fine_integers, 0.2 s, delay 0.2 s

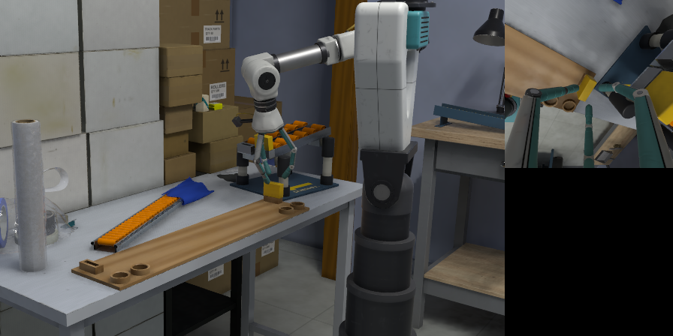R 387 -409 836, -4 -26 -96, -25 -93 27, 46, tips 0 -29 199, 25 15 199, -25 15 199. Base. Camera -218 1335 1307, 35 -91 -24, -93 -36 2
38719,-40927,83578,28464,-3711,-137,4590,0,-2937,19926,2545,1458,19925,-2542,1468,19940,0,0,0

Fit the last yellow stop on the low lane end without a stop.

38549,-41656,80699,28508,-3689,-322,4560,0,-2891,19921,2559,1457,19919,-2490,1420,19937,0,-8,1
